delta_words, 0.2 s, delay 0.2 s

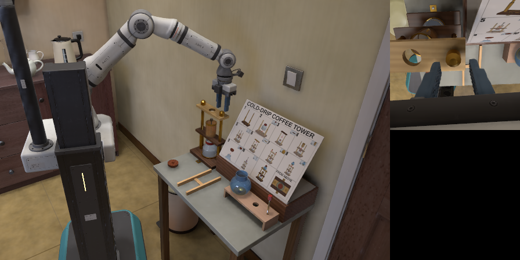R 142 606 1289, 0 100 0, 62 0 -79, 40. Base. Camera 929, 1 49 87, 100 -3 0

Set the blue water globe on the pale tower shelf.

R right 1 up 4 near 68 tipaway 4 cw 4 tipright 6 B500500500
